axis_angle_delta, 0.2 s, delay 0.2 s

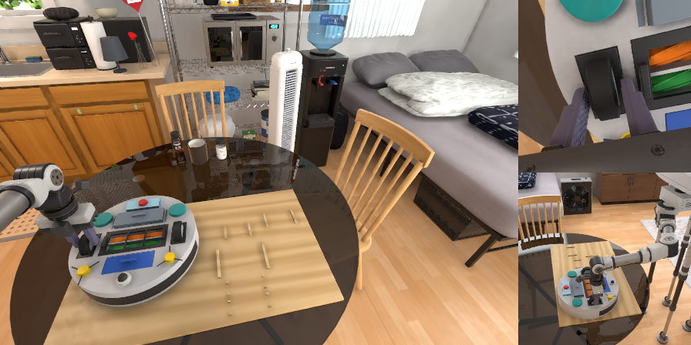R 803 256 102, 1 0 -100, -20 -98 0, 33. Base. Camera 250 -32 655, 73 -30 -61, -37 -93 0

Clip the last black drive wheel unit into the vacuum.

position: 0.0 -0.1 2.3
base: 0.0 0.0 0.0
